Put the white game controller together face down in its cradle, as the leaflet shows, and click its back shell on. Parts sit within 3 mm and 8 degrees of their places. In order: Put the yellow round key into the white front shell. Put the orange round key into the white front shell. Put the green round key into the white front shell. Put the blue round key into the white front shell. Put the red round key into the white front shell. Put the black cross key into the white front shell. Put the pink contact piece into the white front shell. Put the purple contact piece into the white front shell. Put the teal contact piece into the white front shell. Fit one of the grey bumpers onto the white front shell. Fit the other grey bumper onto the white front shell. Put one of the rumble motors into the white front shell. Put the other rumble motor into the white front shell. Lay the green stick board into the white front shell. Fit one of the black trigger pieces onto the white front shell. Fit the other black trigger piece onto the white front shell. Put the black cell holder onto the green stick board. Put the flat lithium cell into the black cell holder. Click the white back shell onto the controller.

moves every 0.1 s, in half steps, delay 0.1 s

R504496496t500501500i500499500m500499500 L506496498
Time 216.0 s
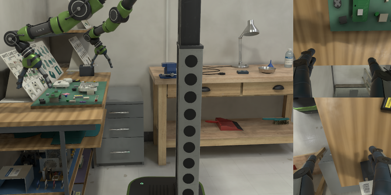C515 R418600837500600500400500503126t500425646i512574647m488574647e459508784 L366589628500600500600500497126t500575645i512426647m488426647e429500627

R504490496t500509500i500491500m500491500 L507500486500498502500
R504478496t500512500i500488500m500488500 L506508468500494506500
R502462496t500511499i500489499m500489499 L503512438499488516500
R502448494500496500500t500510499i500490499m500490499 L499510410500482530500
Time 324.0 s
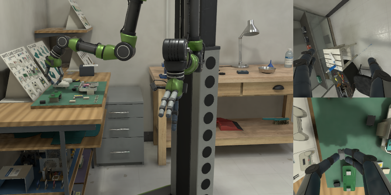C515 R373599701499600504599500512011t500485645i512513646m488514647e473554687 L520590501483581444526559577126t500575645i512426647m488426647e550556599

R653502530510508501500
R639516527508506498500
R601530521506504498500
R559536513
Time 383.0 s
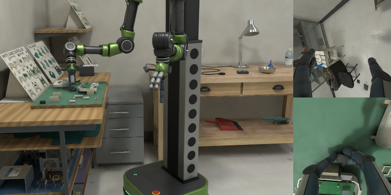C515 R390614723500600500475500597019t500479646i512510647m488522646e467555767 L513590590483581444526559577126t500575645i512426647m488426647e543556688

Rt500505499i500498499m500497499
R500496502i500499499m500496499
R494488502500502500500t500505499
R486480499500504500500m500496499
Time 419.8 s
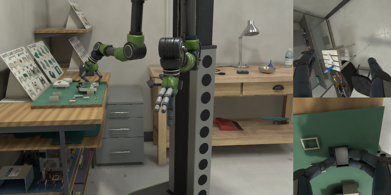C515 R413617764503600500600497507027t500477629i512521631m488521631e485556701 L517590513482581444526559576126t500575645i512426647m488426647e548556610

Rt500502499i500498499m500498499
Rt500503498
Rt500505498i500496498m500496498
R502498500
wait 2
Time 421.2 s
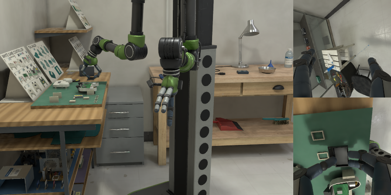C515 R413605760503600500600497507023t500480629i512520630m488520630e487556699 L517590513482581444526559576126t500575645i512426647m488426647e548556610

R504460348
R504482340
R504504344
R505518358
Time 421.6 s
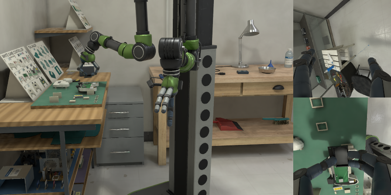C515 R413599735503600501600497506023t500480629i512520630m488520630e498556690 L517590512482581444526559576126t500575645i512426647m488426647e548556610

R503532396
R503540438
R501532474
hold
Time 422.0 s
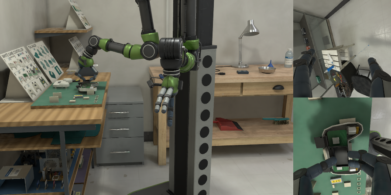C515 R413604719503600501600496506023t500480629i512520630m488520630e508554688 L517590512482581444526559577126t500575645i512426647m488426647e548556610

hold
Rt500504497i500498499m500498499
R502500500
hold
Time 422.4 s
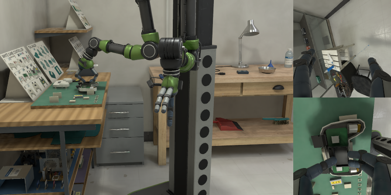C515 R413605718503600500600497506023t500480629i512520630m488520630e509554688 L517590512482581444526559576126t500575645i512426647m488426647e548556610

hold
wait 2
R500502500500502500500
R500504500500504500500
R500506500
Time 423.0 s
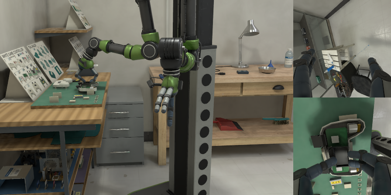C515 R413605718503600500600497506023t500480628i512521630m488521630e509554688 L517590512482581444526559576126t500575645i512426647m488426647e548556610

R500506500
R502506500
R502506500
R502508500
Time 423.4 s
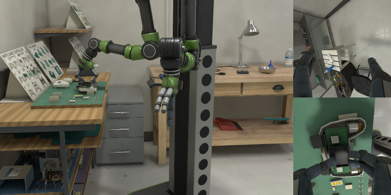C515 R413607718503600500600497504023t500480628i512521630m488521630e509554688 L517590512482581444526559577126t500575645i512426647m488426647e548556610

hold
hold
hold
hold
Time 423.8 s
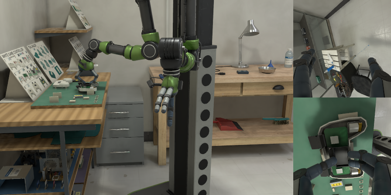C515 R413608718503600500600497504023t500480628i512521630m488521631e510554688 L517590512482581444526559576126t500575645i512426647m488426647e548556610

Rt500502499i500498500m500498500
Rt500501500i500499500m500499500
Rt500498500i500502500m500502500
Rt500497500i500503500m500503500
hold
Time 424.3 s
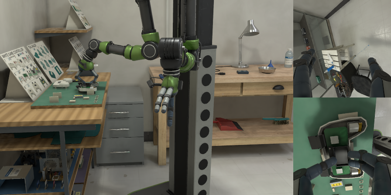C515 R413608718503600500600497504025t500479628i512521631m488521631e510554688 L517590512482581444526559576126t500575645i512426647m488426647e548556610

Rt500498501
R500494502t500498501
R500482502
R500472502
R502468500
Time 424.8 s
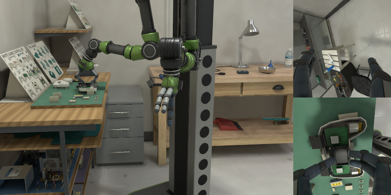C515 R413607718503600500600497504030t500476629i512523631m488523631e509554688 L517590512482581444526559576126t500575645i512426647m488426647e548556610

R502474500
R502484500
hold
hold
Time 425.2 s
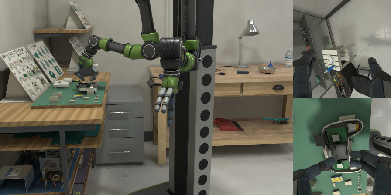C515 R413602718503600500600497504030t500476629i512523631m488523631e509554688 L517590512482581444526559576126t500575645i512426647m488426647e548556610

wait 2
Rt500499501
Rt500493507i500506506m500506506
Rt500478515i500521514m500521514
Rt500461516i500538516m500539516
Rt500462509i500542508m500542508
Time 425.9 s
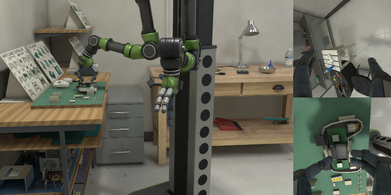C515 R413602718503600500600497504048t500467637i512532638m488532638e509554688 L517590512482581444526559576126t500575645i512426647m488426647e548556610

hold
Rt500486498
hold
hold
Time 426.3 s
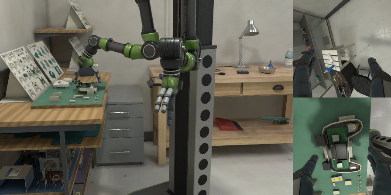C515 R413602718503600500600497504126t500428646i512572647m488572647e509554688 L517590512482581444526559576126t500575645i512426647m488426647e548556610

R502494500500498502500t500505500i500495500m500496500
R500490496500494502500t500513500i500488500m500488500
R499486490500488500500t500512500i500488500m500488500
R497486484500482500500t500511500i500489500m500489500
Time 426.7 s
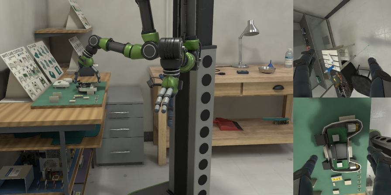C515 R413602718503600500600497505119t500431646i512567647m488567647e509554688 L517590512482581444526559576126t500575645i512426647m488426647e548556610

R497488478500476500500t500512500i500489500m500489500
R497490474500470500500t500512500i500488500m500489500
R496490470500462500500t500512500i500489500m500489500
R494492466500456502500t500512500i500488500m500489500
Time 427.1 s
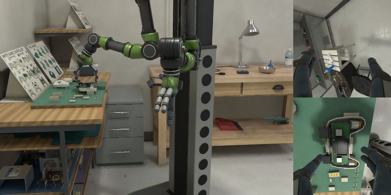C515 R413600714503600501598497518089t500447646i512552647m488553647e509554689 L517590512482581444526559576126t500575645i512426647m488426647e548556610

R494494464498452502500t500512500i500488500m500489500
R494496464498450502500t500512500i500488500m500488500
R494496464498448500500t500512500i500488500m500488500
R494498464498446500500t500512500i500488500m500488500
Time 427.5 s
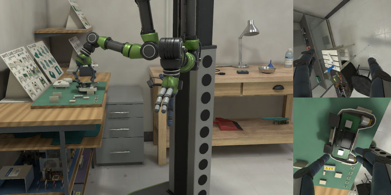C515 R411599709502600501590498543060t500461646i512538647m488539647e508555690 L517590512482581444526559576126t500575645i512426647m488426647e548556610

R494498466498446500500t500501500i500499500m500499500
R494498466498446500500t500505499i500496499m500496499
R494498466498446500500t500504500i500496500m500496500
R494498468498446500500i500495500m500495500
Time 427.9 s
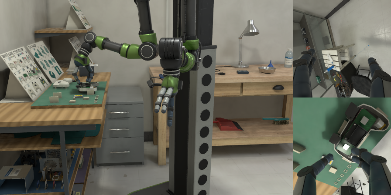C515 R410598702501600502573498568044t500469646i512530647m488531647e505555691 L517590512482581444526559576126t500575645i512426647m488426647e548556610

R496500468498448500500t500500501i500500501m500499500
R496500468498448502500t500504499i500497499m500497499
R496500466498446500500t500501500i500498500m500498500
R496502466498446500500m500498500
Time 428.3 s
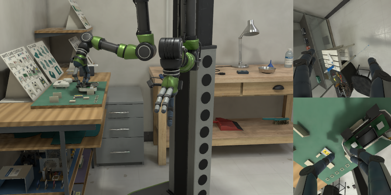C515 R409598697501600501549498587036t500473646i512526647m488527646e500556693 L517590512482581444526559576126t500575645i512426647m488426647e548556610

R494502464498446500500t500499500
R494504464498448500500
R492504462498448500500
R492508462498450500500
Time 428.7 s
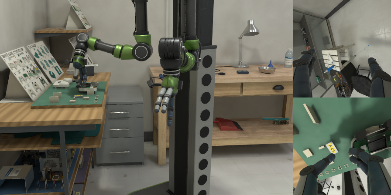C515 R408599691500600501520499598034t500474645i512525647m488525646e496556695 L517590512482581444526559576126t500575645i512426647m488426647e548556610

R494514462498454500500
R496518466498460500500
R497526476498470500500
R499532488500480500500
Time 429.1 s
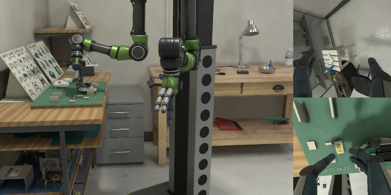C515 R407601684500600500493500600034t500474645i512525647m488525646e491556695 L517590512482581444526559577126t500575645i512426647m488426647e548556610

R502536496
R502534500
R502528500
R502520500
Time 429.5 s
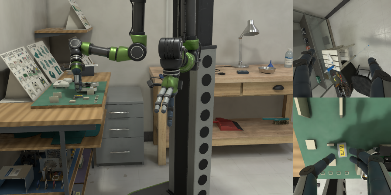C515 R406607683500600500484500599034t500474645i512525647m488525646e489556695 L517590512482581444526559576126t500575645i512426647m488426647e548556610

R502512500
hold
hold
hold
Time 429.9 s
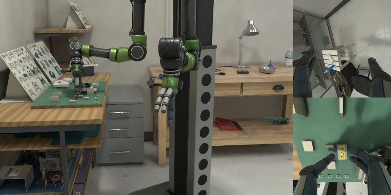C515 R406610682500600501484500599034t500474645i512525647m488525646e489556695 L517590512482581444526559577126t500575645i512426647m488426647e548556610

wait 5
R502504502498500500500
R502510502498502500500
R502516502
R502518502
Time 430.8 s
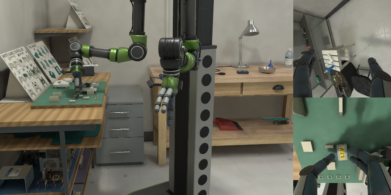C515 R406611683500600500484500599034t500474645i512525647m488525646e489556695 L517590512482581444526559577126t500575645i512426647m488426647e548556610

R502518502
R502514502
hold
R502504500
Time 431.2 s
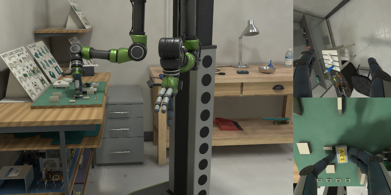C515 R406614683500600500485500599034t500474645i512525647m488525646e490556695 L517590512482581444526559577126t500575645i512426647m488426647e548556610

hold
R502500500
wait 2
Rt500505500i500495500m500495500
hold
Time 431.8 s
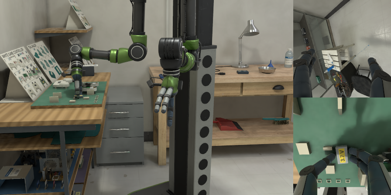C515 R406614683500600500485500599033t500474645i512524647m488525646e490556695 L517590512482581444526559577126t500575645i512426647m488426647e548556610

Rt500505500i500494500
Rt500505500i500494500m500495500
Rt500501500i500499500m500499500
Rt500504498i500497498m500498499
Rt500506498i500495498m500497499
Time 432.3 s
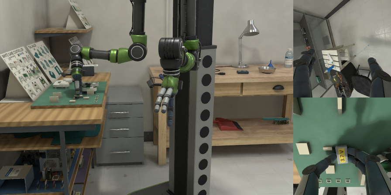C515 R406614683500600500485500599025t500478646i512521647m488521647e490556695 L517590512482581444526559576126t500575645i512426647m488426647e548556610

Rm500496499
R502490502500502500500m500495499
R502474502500506500500
R502452506500522500500
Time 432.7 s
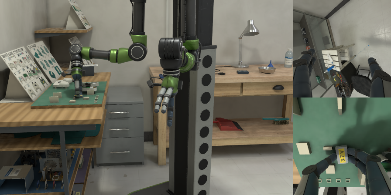C515 R406613683500600500485500599024t500479645i512520647m488521647e490556695 L517590512482581444526559577126t500575645i512426647m488426647e548556610

R503434512500542500500
R507426524500564500500
R510426541500580500500
R513436555500592500500
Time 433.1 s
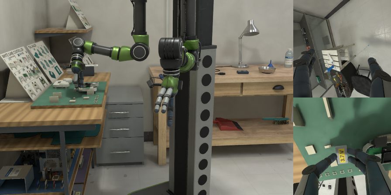C515 R407603685501600500510500599024t500479645i512520647m488521647e493556695 L517590512482581444526559576126t500575645i512426647m488426647e548556610

R515452567500598500500
R516468573500600500500
R516482579500600500500
R516492581502600500500
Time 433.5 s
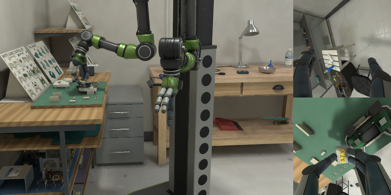C515 R409595696501600499562500579024t500479645i512520647m488520647e501556693 L517590512482581444526559577126t500575645i512426647m488426647e548556610

R518498585502600500500
R520508587502596500500
R519516589502588500500
R516526575502570500500
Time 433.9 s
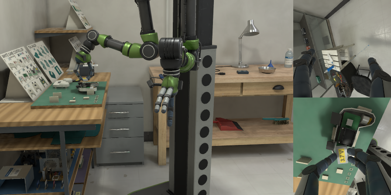C515 R411595710501600498594500533024t500479645i512520647m488520647e508555690 L517590512482581444526559577126t500575645i512426647m488426647e548556610

R511536551504548500500
R507536526504528500500
R503524512
hold
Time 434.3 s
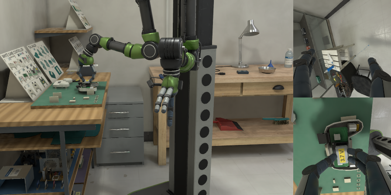C515 R413601718500600499600500506024t500479645i512520647m488520647e510554687 L517590512482581444526559576126t500575645i512426647m488426647e548556610

hold
hold
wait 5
R500504500
R500508500
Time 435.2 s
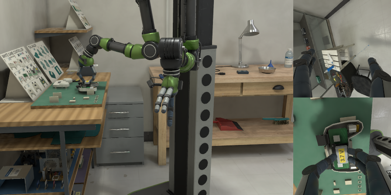C515 R413601718500600500600500505024t500479645i512520647m488520647e510554687 L517590512482581444526559576126t500575645i512426647m488426647e548556610

R500510500
R502510502
R502510500
R502510500
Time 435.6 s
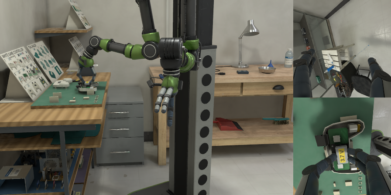C515 R413603718500600500600500505024t500479645i512520647m488520647e510554687 L517590512482581444526559576126t500575645i512426647m488426647e548556610

R502508500498502500500
R502506502
hold
hold
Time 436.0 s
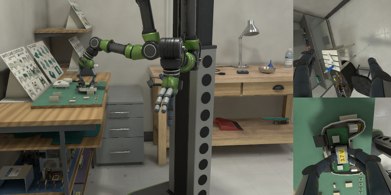C515 R413605718500600499600500504024t500479645i512520647m488520647e510554687 L517590512482581444526559577126t500575645i512426647m488426647e548556610

R500500500
hold
hold
hold
